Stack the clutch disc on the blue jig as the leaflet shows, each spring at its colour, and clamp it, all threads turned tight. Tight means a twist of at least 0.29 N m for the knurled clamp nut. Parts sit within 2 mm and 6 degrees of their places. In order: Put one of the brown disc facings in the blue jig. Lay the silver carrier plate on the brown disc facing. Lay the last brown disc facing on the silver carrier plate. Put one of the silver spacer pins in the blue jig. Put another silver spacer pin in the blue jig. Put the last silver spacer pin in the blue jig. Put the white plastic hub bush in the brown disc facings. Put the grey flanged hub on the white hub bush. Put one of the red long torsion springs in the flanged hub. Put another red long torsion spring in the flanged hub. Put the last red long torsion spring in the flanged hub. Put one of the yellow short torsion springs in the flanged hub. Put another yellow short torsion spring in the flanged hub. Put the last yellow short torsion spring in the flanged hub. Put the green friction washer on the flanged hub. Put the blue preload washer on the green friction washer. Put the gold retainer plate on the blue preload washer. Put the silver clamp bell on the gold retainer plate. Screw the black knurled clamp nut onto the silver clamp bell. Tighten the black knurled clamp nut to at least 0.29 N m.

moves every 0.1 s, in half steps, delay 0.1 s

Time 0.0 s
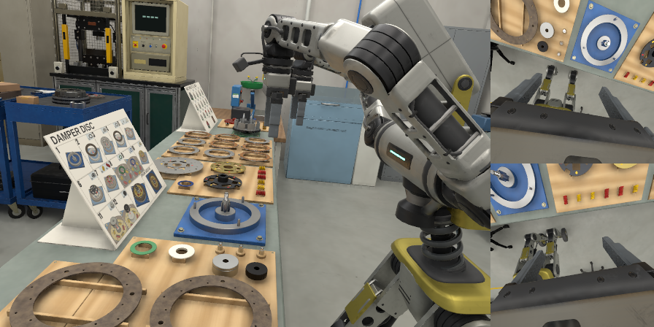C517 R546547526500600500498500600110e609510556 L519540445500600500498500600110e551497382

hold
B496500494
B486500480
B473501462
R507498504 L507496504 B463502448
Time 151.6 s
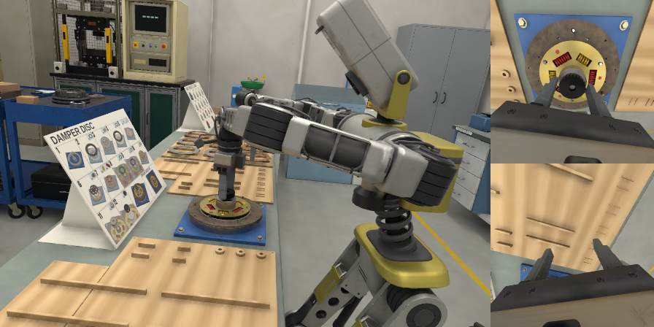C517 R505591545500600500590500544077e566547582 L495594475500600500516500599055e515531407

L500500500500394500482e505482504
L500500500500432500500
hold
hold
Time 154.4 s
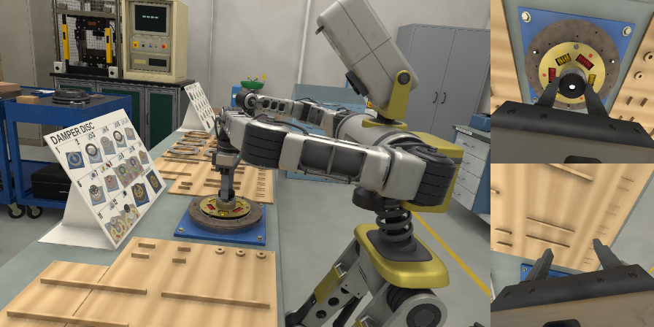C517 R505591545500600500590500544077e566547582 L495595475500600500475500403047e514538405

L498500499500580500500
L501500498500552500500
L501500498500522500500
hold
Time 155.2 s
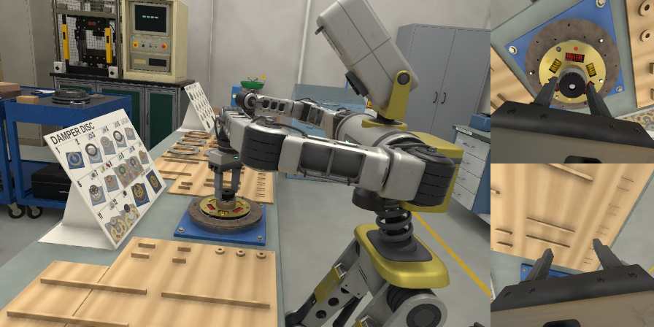C517 R505591545500600500590500544077e566547582 L495595475500600500435500424057e513539405

L500500500
L499496502
L500478500
L501458493500498500500
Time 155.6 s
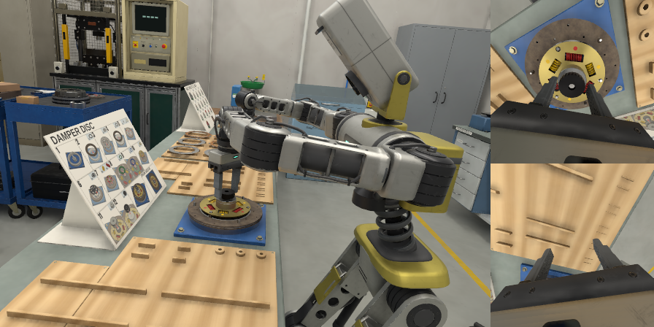C517 R505591545500600500590500544077e566547582 L495594475500600500434500425056e513539405

L501454457500486500500e502468460
L500458418500472500500
L503460396500464500500
L504460394500462500500
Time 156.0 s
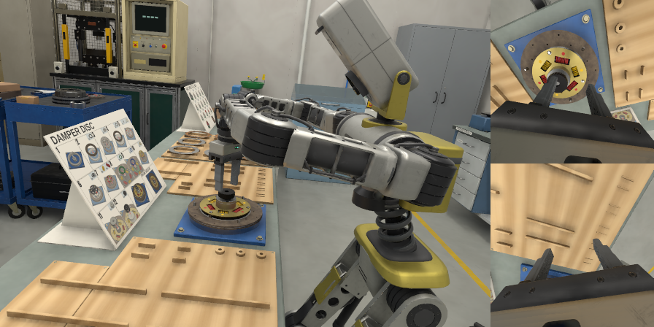C517 R505591545500600500590500544077e566547582 L495584463500600500445500416056e514534396

L504464410498462499500e519480420
L503474430498466499500e520482438
L500486462498478499500
L500496487
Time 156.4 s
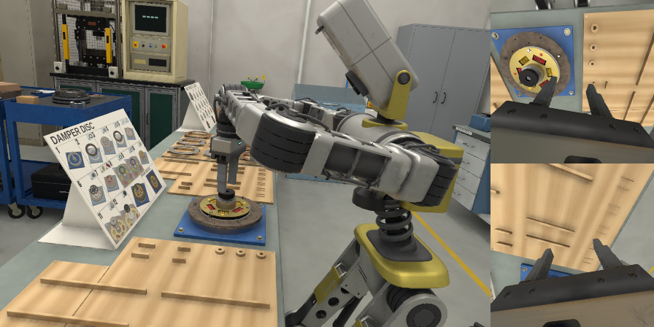C517 R505591545500600500590500544077e566547582 L496578446499600500469500405056e518530378

hold
hold
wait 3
L500502500
hold
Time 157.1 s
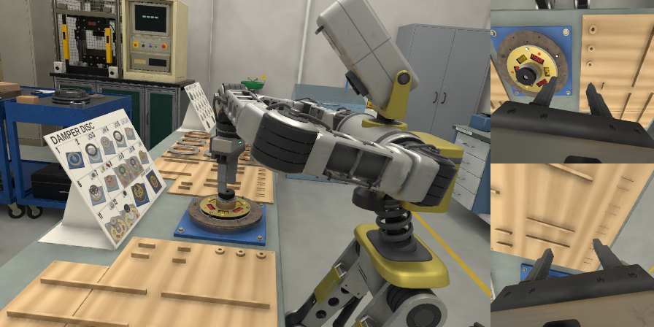C517 R505591545500600500590500544077e566547582 L496577445500600500470500405056e518530377

L500502500
hold
hold
hold
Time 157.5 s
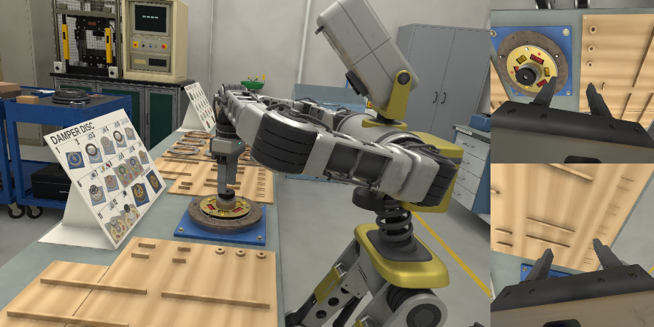C517 R505591545500600500590500544077e566547582 L496578445500600500470500405056e518530377

hold
hold
hold
hold
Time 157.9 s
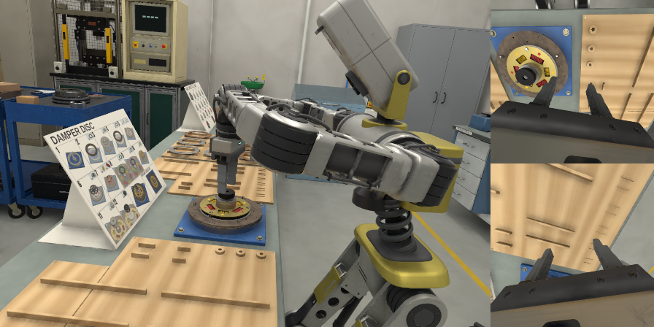C517 R505591545500600500590500544077e566547582 L496578445500600500470500405056e518530377

done
